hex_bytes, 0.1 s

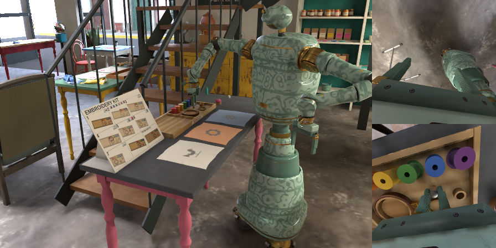R 42 639 2124, 0 100 1, 46 -1 89, 19. L 530 629 1377, 0 100 0, -48 0 88, 110. Base. Camera 1520, -1 35 94, 100 2 0

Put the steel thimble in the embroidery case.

8007FF813800800800DA5800800800800800800000800800800
